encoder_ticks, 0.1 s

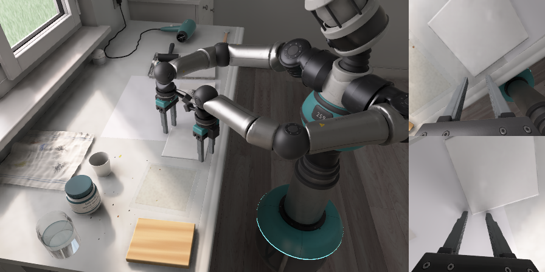R joints 48 68 -42 92 -105 98 -99, 393 -393 15, 0 -1 -100, 90 43 0, 40. L joints 84 -16 -88 64 -97 91 6, 363 -188 28, 0 1 -100, -96 -27 0, 40. Torso joints 92. Camera 753 413 756, -40 -63 -67, -84 54 0
2592,2819,1568,3092,854,3164,925,40,3001,1864,1048,2780,945,3085,2117,40,92

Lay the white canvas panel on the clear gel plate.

2589,2816,1565,3086,851,3157,918,40,2987,1860,1037,2770,937,3070,2117,40,92
